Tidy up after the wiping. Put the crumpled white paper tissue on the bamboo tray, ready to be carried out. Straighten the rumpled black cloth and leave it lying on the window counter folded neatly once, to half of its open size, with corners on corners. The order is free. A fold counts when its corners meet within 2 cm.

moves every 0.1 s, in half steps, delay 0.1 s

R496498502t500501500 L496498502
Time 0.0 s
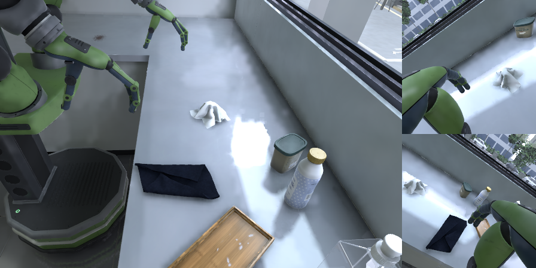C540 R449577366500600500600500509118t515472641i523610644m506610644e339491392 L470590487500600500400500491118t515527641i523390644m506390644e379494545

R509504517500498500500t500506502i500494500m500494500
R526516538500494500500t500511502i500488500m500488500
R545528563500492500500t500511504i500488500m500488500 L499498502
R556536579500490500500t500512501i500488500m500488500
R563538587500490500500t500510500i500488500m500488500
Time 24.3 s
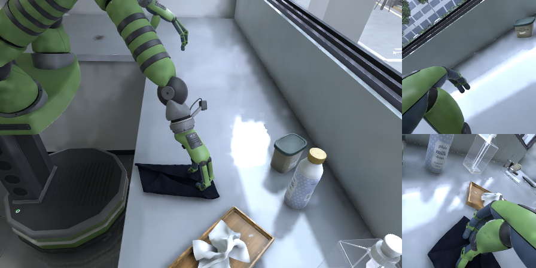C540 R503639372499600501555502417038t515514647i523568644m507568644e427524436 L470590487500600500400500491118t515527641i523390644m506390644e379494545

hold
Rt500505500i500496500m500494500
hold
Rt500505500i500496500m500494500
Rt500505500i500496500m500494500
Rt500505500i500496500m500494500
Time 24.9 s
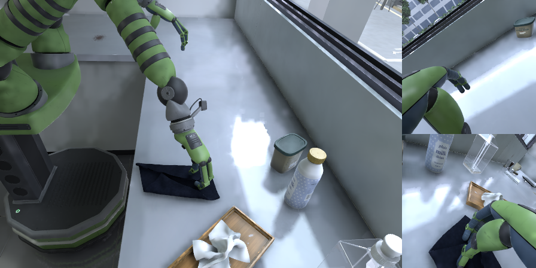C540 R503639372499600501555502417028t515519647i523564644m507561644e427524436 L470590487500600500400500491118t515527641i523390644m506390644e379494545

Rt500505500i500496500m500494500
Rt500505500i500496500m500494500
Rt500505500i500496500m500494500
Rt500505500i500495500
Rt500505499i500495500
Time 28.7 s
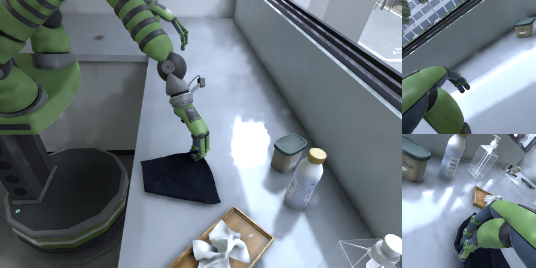C540 R502631389499600501555502417004t515531646i523551644m506548645e420520450 L470590487500600500400500491118t515527641i523390644m506390644e379494545

R497538533
R497524517
hold
hold
hold
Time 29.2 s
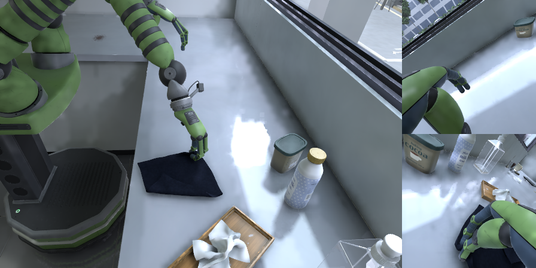C540 R501639396499600501555502417004t515531646i523551644m506548645e422524455 L470590487500600500400500491118t515527641i523390644m506390644e379494545

hold
Rt500501500i500501499m500501499
Rt500492500i500508500m500510499
Rt500486500i500513500m500514499
Rt500486500i500512500m500515499
Rt500491500i500507500m500509500
Rt500497500
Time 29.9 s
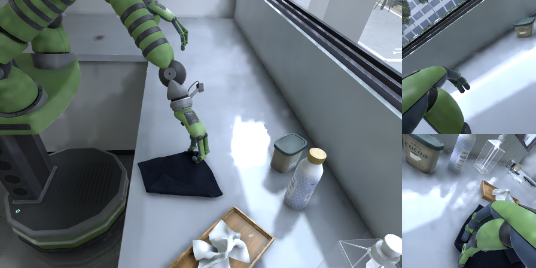C540 R501639396499600501555502417028t515520647i523563644m506562643e422524455 L470590487500600500400500491118t515527641i523390644m506390644e379494545

hold
R498496503
R496484523500506500500
R492468537500512500500
R480450519500516500500
R465444480500520500500
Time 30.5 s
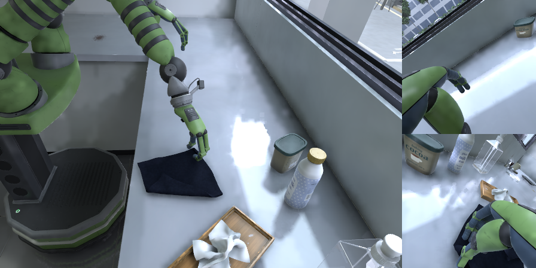C540 R501637399499600502553502415034t515516647i523566644m506566643e420524459 L470590487500600500400500491118t515527641i523390644m506390644e379494545

R452458440500520500500
R444480421500520500500
R440496415500520500500
R443500419500518500500
R448498426498516499500
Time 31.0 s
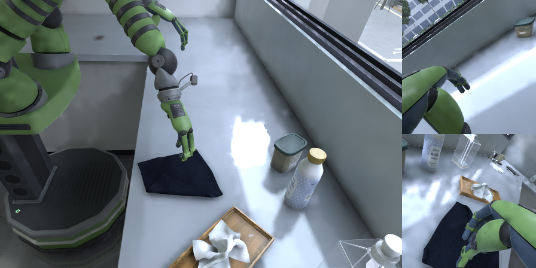C540 R490630388499600502538502408034t515516647i523566644m506566643e416519457 L470590487500600500400500491118t515527641i523390644m506390644e379494545

R454498436499512502500
R462498446500510500500
R471500458500508500500
R482500476
hold
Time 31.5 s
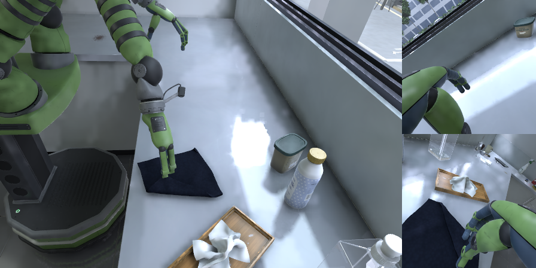C540 R481630374500600502529502404034t515516647i523566644m506566643e416516450 L470590487500600500400500491118t515527641i523390644m506390644e379494545

hold
hold
R499520502
R499540502
R500550500
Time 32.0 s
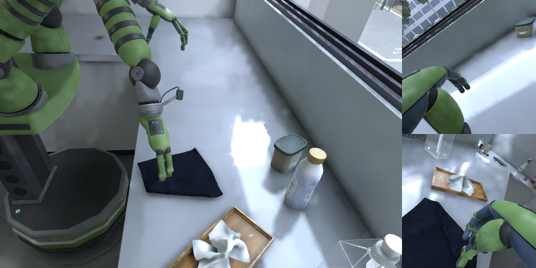C540 R480632372500600502528502404034t515516647i523566644m506566643e417517450 L470590487500600500400500491118t515527641i523390644m506390644e379494545

R502540501
R500522500
hold
R497500501
hold
hold
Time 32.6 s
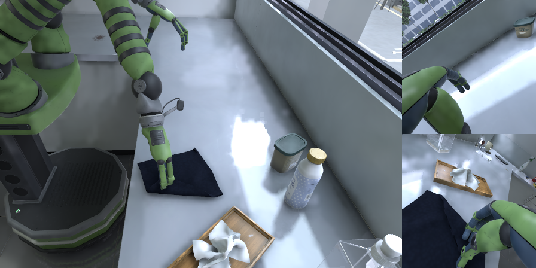C540 R480639372499600502528502404034t515516647i523566644m506566643e421522450 L470590487500600500400500491118t515527641i523390644m506390644e379494545

Rt500505500i500495500m500495500
hold
Rt500505500i500495500m500495500
Rt500505500i500495500m500495500
Rt500505500i500495500m500495500
Rt500505500i500495500m500495500
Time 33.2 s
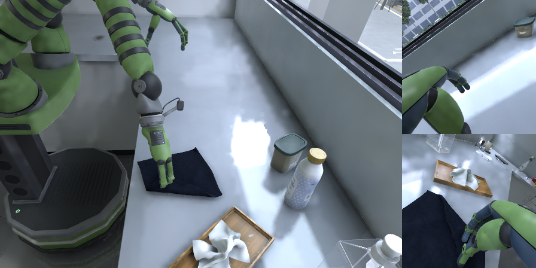C540 R480639372500600502528502404022t515522647i523560644m506560644e421522450 L470590487500600500400500491118t515527641i523390644m506390644e379494545

Rt500505500i500495500m500495500
Rt500504500i500495500m500495500
Rt500504500i500495500m500495500
Rt500504499
Rt500502500i499498499m500499500
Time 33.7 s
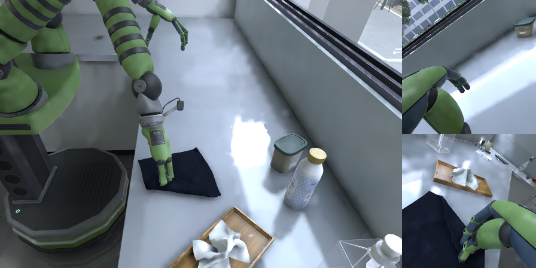C540 R480639372500600502528502404008t515529647i524552644m506552644e421522450 L470590487500600500400500491118t515527641i523390644m506390644e379494545

Rt500507500i499495498m500498499
Rt501512499i498492497m499496498
Rt501512499i499492497m499495498
Rt501510499i499494498
Rt500506500i499495499m500498500
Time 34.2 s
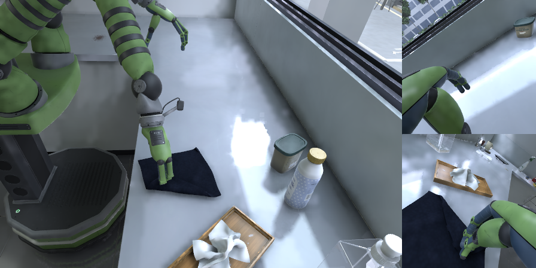C540 R480639372500600502528502404000t515536646i523547643m506548642e421522450 L470590487500600500400500491118t515527641i523390644m506390644e379494545

Rt500504500i499496500
Rt501501500i500498500m500499501
R497484494t501500500
R498460480i500499500
R499444462t500500499
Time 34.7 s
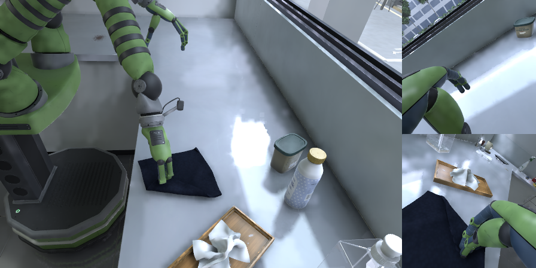C540 R480639372499600502528502404000t515536646i523545643m506546643e421521449 L470590487500600500400500491118t515527641i523390644m506390644e379494545

R499448446
R499464449
R499482469t500497501i500504500m501504501
hold
Rt500497500
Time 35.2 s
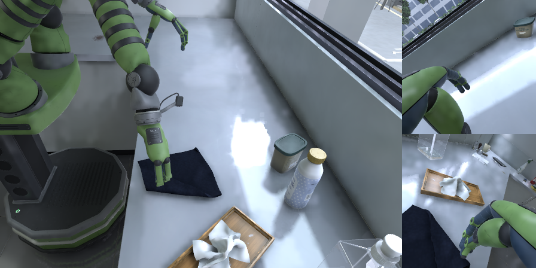C540 R480629362499600502528502404000t515535646i523547644m506547643e419516442 L470590487500600500400500491118t515527641i523390644m506390644e379494545

Rm500501500
hold
R499498506t500495501i500505500m500505500
R500498521t500488501i500511500m500511500
R500498532t500484501i500515500m500515500
R500502539t500488500
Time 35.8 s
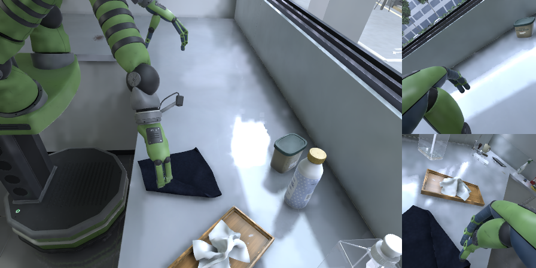C540 R480629363500600502528502404012t515528647i523555644m506555644e418516443 L470590487500600500400500491118t515527641i523390644m506390644e379494545

R499510534
R499520530
R500528521
R500532512
R498534503
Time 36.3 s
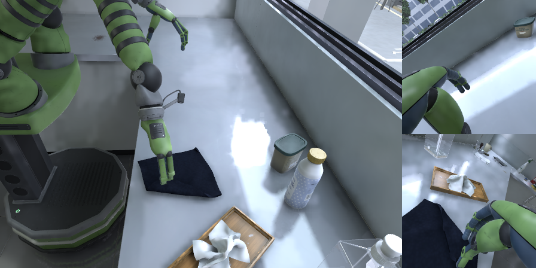C540 R481633371500600502528502404034t514516647i523566644m506566644e419518449 L470590487500600500400500491118t515527641i523390644m506390644e379494545

R499532502
R499528502
hold
hold
hold
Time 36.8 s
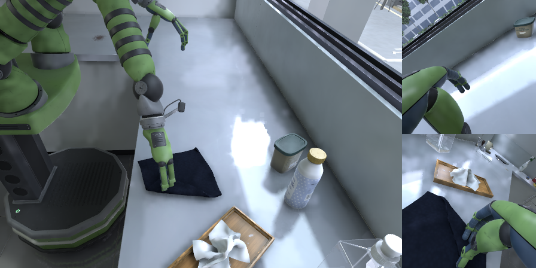C540 R481640371499600502528502404034t514516647i523565644m506565644e422522449 L470590487500600500400500491118t515527641i523390644m506390644e379494545

Rt500502500i500498500m500498500
Rt500505500i500495500m500495500
Rm500495500
Rt500505500i500495500m500495500
Rt500505500i500495500m500495500
Rt500505500i500495500m500495500
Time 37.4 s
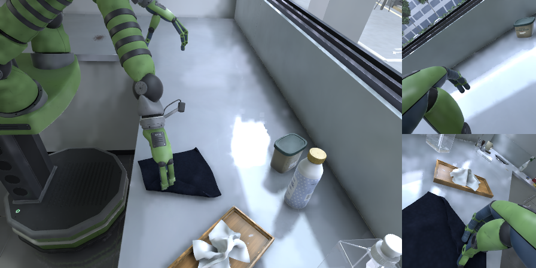C540 R481640371500600502528502404025t515521647i523560644m506560644e422522449 L470590487500600500400500491118t515527641i523390644m506390644e379494545

Rt500505500i500495500m500495500
Rt500505500i500495500m500495500
Rt500505500i500495500m500495500
Ri500495500m500495500
Rt500504500i500494500m500494500
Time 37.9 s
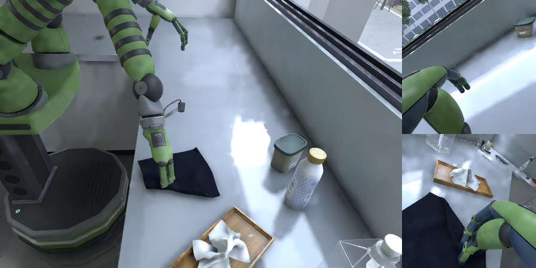C540 R481640371500600502528502404011t514527647i523553644m506553644e422522449 L470590487500600500400500491118t515527641i523390644m506390644e379494545

Ri500494500m500494500
Ri500493499m500494499
Rt501500500i499493499m500493499
Ri499493499m499493499
Rt501505500i499496498m499497498
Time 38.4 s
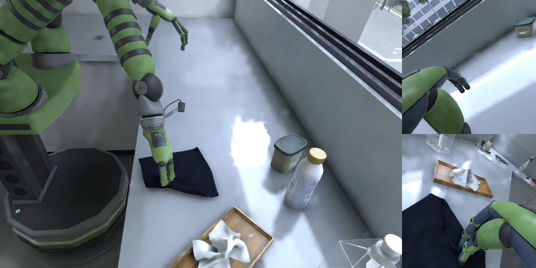C540 R481640371500600502528502404007t514525646i524546645m507547645e422522449 L470590487500600500400500491118t515527641i523390644m506390644e379494545

Rt501511500i498495497m499497497
Rt501516500i497493496m500496497
hold
Rm500496498
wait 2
R498496499
R498480487
R497460473
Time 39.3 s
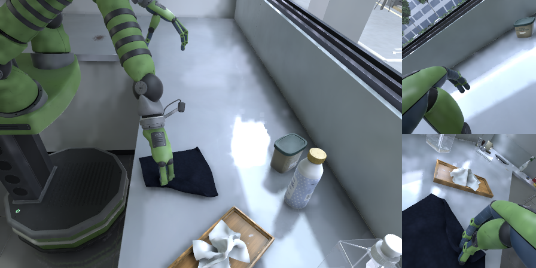C540 R481640371500600502528502404004t514526647i523545644m506545644e422522449 L470590487500600500400500491118t515527641i523390644m506390644e379494545

R496450459
R496454454
R497472466
R497486482
hold
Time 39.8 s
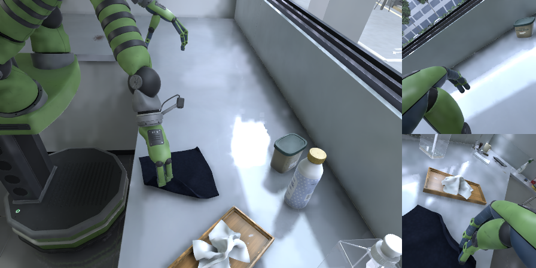C540 R480631363500600502528502404004t514526647i523545644m506545644e420517442 L470590487500600500400500491118t515527641i523390644m506390644e379494545

hold
hold
R498502476500510500500
R498506451500522500500
R500520436500530500500
R499532442500530500500
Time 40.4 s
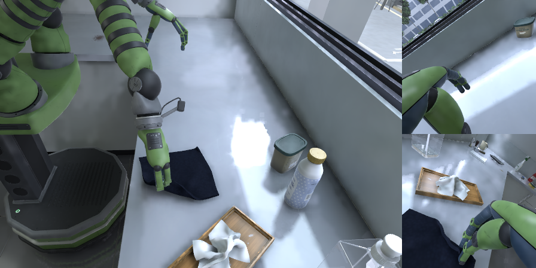C540 R480631358500600502522502403004t514526647i523545644m506546644e422519440 L470590487500600500400500491118t515527641i523390644m506390644e379494545

R498538455500528500500
R497534468498522499500
R498522483498512499500
hold
hold
